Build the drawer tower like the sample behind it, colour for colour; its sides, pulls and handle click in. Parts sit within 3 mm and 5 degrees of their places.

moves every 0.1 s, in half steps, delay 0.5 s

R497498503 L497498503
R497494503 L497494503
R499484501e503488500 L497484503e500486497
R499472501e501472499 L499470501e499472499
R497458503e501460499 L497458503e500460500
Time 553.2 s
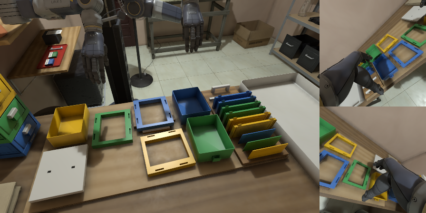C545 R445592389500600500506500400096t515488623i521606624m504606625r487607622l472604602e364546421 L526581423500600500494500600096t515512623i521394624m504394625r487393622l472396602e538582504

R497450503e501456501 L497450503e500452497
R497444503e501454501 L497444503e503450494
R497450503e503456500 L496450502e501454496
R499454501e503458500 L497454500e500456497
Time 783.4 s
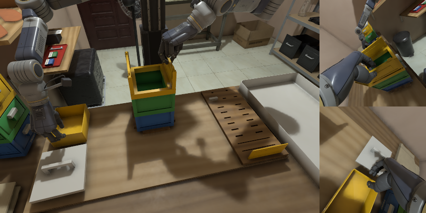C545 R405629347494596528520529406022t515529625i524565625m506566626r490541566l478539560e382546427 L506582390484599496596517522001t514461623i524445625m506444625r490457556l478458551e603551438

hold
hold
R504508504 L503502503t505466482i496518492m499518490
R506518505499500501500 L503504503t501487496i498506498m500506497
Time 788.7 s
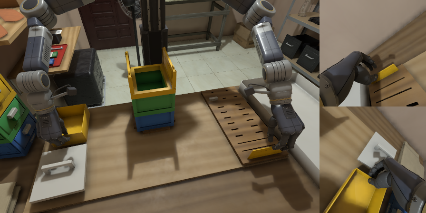C545 R405638347494596528520529406002t515538625i524555626m506555626r490541566l478539560e384551427 L595628331502599488480513597016t515469624i524437625m506437626r490460566l478461560e598561439

R500486503m499488494r500500497l501500497
R500470503i498490496
R501444501r500500497l500500498e491466495
R501420501l500500498e487452499
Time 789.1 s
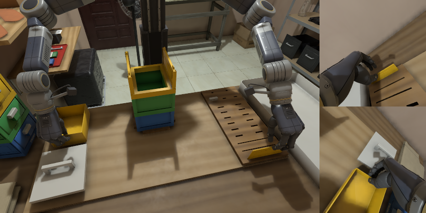C545 R405638347494596528520529406000t515540625i524554625m506554625r490541564l479539559e384552427 L595628331502599488480513597016t515469624i524437625m506437626r490460566l478461560e598561439

R502402504e486446503
R502392504t502523490r499501497l500501498e487444505
R503386503e490440505
R503386503e496442499
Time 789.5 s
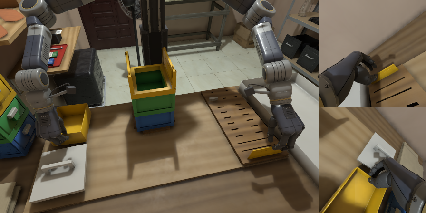C545 R405636347494596528520528406000t515541624i523554625m506554625r491540561l479540555e383550427 L595628331502599488480512597016t515469624i524437625m506437626r490460566l478461560e598561439

R509388505r500501499l500501499e499444501
R520390508e503446497
R542400514501500499500e506448497
R562410522503500497500r500501499l500501499e510448493
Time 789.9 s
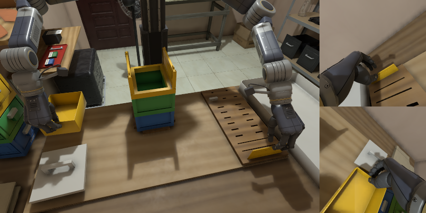C545 R405616347494596527520528406000t515541624i524554625m506554625r490541559l479540553e379539429 L595628331502599488480513597016t515469624i524437625m506437626r490460566l478461560e598561439

R579428527503500497500e511456491
R592442530503500497500
R596450532503500497500e513488480
R597452530501500496500e514512470
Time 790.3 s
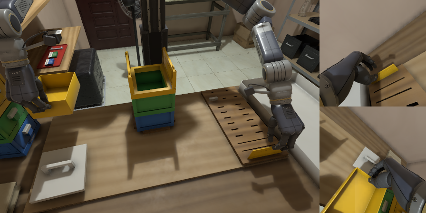C545 R407592347494596527520528406000t515541624i524554625m506554625r490542557l478541552e378526431 L594628331502599488480512597016t515469624i524437625m506437626r490460566l478461560e598562439

R596452532501500496500e518518462
R596452532501500496500e524516457
R598452533501500496500e529518451
R598452533503502497500e540506445
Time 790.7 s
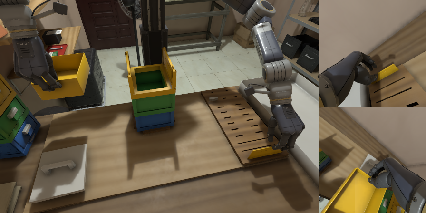C545 R423576353496596528520529406000t515541624i524554625m506554625r490542556l478542551e380516430 L595628331502599488480513597016t515469624i524437625m506437626r490460566l478461560e598561439

R596452532503502497500e546506442
R596450532503500497500e552500441
R596450532501500496500e559494443
R596456532501500496500
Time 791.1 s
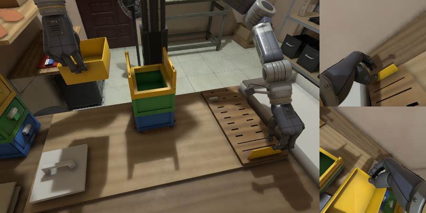C545 R444566359498596529521528406000t515541624i524554625m506554625r490542556l478542551e383518424 L595628331502599488480512597016t515469624i524437625m506437626r490460566l478461560e598561439

R598474533
R592496530503500497500
R565528522
R533552511e516522485
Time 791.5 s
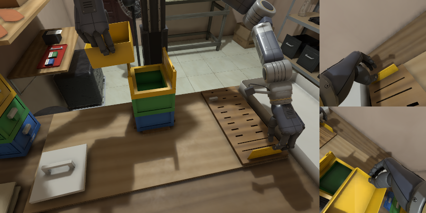C545 R465556366501596529521529406000t515541624i524554625m506554625r490542556l478542551e392519413 L595628331502599488480513597016t515469624i524437625m506437626r490460566l478461560e598561439

R510550507500500497500e501520496
R499532504
R497518503
R497512503
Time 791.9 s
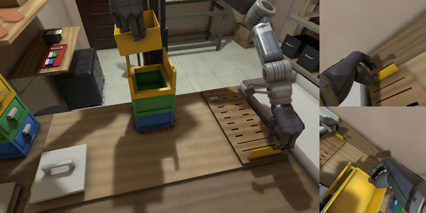C545 R486550372503595530521529407000t515541624i524554625m506554625r490542556l478542551e406516402 L595628331502599488480513597016t515469624i524437625m506437626r490460566l478461560e598561439

hold
hold
hold
hold
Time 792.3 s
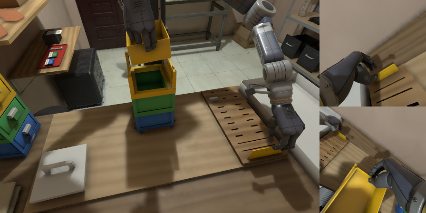C545 R491560373504595530522528407000t515541624i524554625m506554625r490542556l478542551e407520401 L595628331502599488480513597016t515469624i524437625m506437626r490460566l478461560e598561439

R500498503
R500498503501500501500
R500498503501496501500
R499500504501492501500
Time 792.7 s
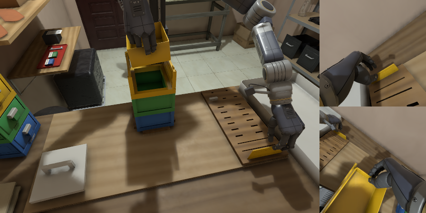C545 R491562373504595530522528407000t515541624i524554625m506554625r490542556l478542551e407521401 L595628331502599488480513597016t515469624i524437625m506437626r490460566l478461560e598561439

R499506504501494501500
R499510504
R500518503
R500524503
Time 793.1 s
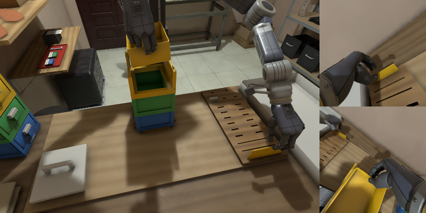C545 R491562373504595530522529407000t515541624i524554625m506554625r490542556l478542551e407521401 L595628331502599488480513597016t515469624i524437625m506437626r490460566l478461560e598561439

R493518502
R489508500
R494504503500500506500
R503506503499500510500
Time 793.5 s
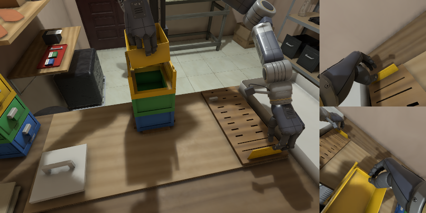C545 R491563374502595531525529408000t515541624i524554625m506554625r490542556l478542551e407522400 L595628331502599488480512597016t515469624i524437625m506437626r490460566l478461560e598561439

R510512504498500514500
R512518505498500514500t502524490m499489495e529484486
R507526504498500509500
R503534503
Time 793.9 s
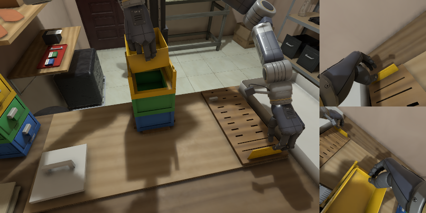C545 R490567374502595531525529408000t515541624i524554625m506554625r490542556l478542551e406525401 L595628331502599488480512597016t515469624i524437625m506437626r490460566l478461560e598561439

R500540503
R497542503
R497538503
R500530503
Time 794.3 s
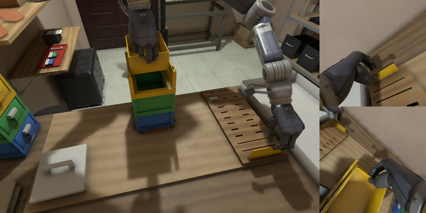C545 R491570374493595529522530407000t515541624i524554625m506554625r490542556l478542551e411522398 L595628331502599488480512597016t515469624i524437625m506437626r490460566l478461560e598562439

R500522503
R500512503e504500498
hold
hold
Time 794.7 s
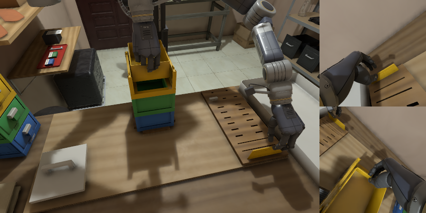C545 R491579374492595529522530407000t515541625i524554625m505553626r490542556l478542551e411526398 L595628331502599488479513597016t515469624i524437625m506437626r490460566l478461560e599562439

R499500504500500500500
R499500501
R499500501t502518493i498492497m501492496
Rt500506498i499497499m500497499 L497504503
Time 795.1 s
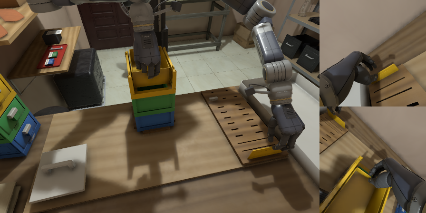C545 R491584374492595529522530407000t515541625i524554625m505553626r490542556l478542551e411529398 L595628331502599488479512597016t515469624i524437625m506437626r490460566l478461560e599562439

Rt500499500i500501500m499501500 L497512503501500499500
Rt500498500i500502500m499502500 L497522503
Rt500498500i500504500m499504500 L497526503
R499488504t500497500i500505500m500505500 L497524503
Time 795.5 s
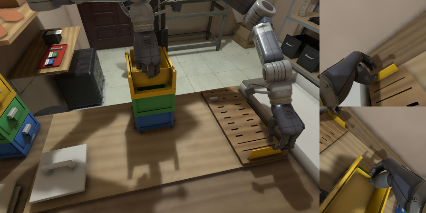C545 R491584374492596528522529407000t515541625i524554625m505553626r490542556l478542551e411528398 L595628331502599488480513597016t515469624i524437625m506437626r490460566l478461560e598562439

R499474504t500488499i500512500m500512500r500500503l501498503 L500516503
R499454501i500509500m501510499r500499503l501497504
R496436499497500500500t500492500m501507500r500498507l500499504 L497500503
R481424491t500497500m501502500r500499504l500499502e489462509
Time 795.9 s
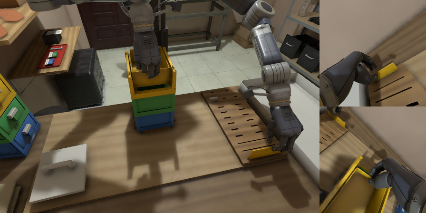C545 R491584374492596529522530407002t515538625i523555625m505555626r490542556l478542551e411528398 L595631331503599488480512597016t515469624i524437625m506437626r490460566l478461560e597563439

R465426479496500499500l500500502
R442464463491500498500r500500502
R423510451490500496500l500500502
R414538445490500496500r500500502e439534539
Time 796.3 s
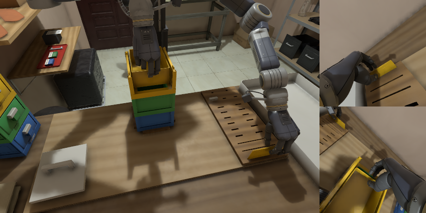C545 R491579374492595529522530407021t515529624i523566625m505565625r490542558l479540553e411526398 L595635331503599488480512597016t515469624i524437625m506437626r490460566l478461560e596564438

R416548447489500498500r500500502l500500502e448534539
R420550448489500498500e455542537
R422550449489500498500r500500502e462544538
R422550449489500498500l501500501e467542535
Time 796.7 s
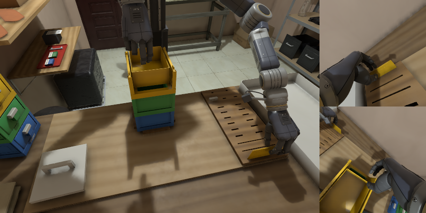C545 R484566369493597524522526406026t515526624i523567625m506567625r490541562l478540556e406521401 L595635331503599488480512597016t515469624i524437625m506437626r490460566l478461560e595564438

R422550449489500498500e470536535
R420550448489500498500 Le500494494
R420548448489500498500l500499501
R423548448489500498500
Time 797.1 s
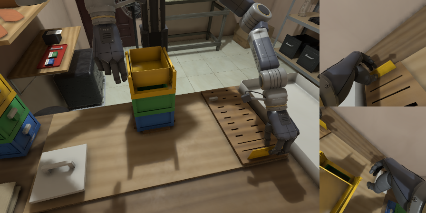C545 R467575356495598517523518404026t515526624i523567625m506567625r490541565l478540558e394529410 L594635331503599488480512597016t515469624i524437625m506437626r490460566l478461560e595564438

R423550448489500498500
R422550449489500498500e498536514
R422550449489500498500e503534508
R424550449489500498500e509534502
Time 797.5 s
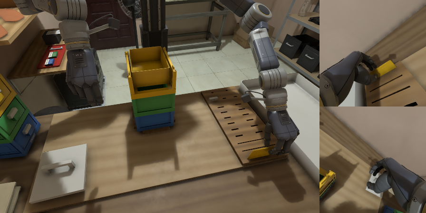C545 R450587344497600509523510403026t515526624i523567625m506567625r490541566l479540559e387537418 L594635331503599488480512597016t515469624i524437625m506437626r490460566l478461560e596564438

R426554451489500498500
R435564456489500498500
R446576464491500498500
R464580477
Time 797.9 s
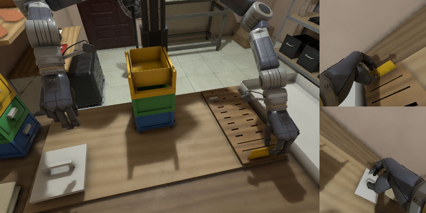C545 R433598332499600502524502403026t515526624i523567625m506567625r490541566l478539560e385546423 L594635331503599488480512597016t515469624i524437625m506437626r490460566l478461560e596563438

R481574488496500502500
R493554496e522524491
R499532501e514512494
R502512504e507504493
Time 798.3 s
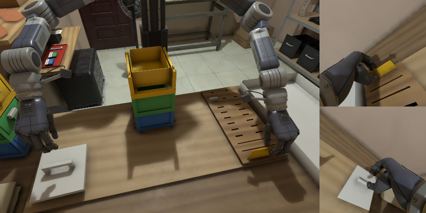C545 R417610320502600494524494403026t515526624i523567625m506567625r490541566l478539560e387554423 L594635331503599488480512597016t515469624i524437625m506437626r490460566l478461560e596563438

hold
hold
hold
hold
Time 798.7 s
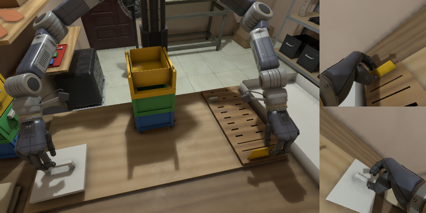C545 R411626316502600492524491403026t515526624i523567625m506567625r490541566l478539560e393563421 L594635331503599488480512597016t515469624i524437625m506437626r490460566l478461560e596563438

Lt500494500i500505500m500505500
hold
Li500506500m500506500
Lt500495500i500506500m500506500
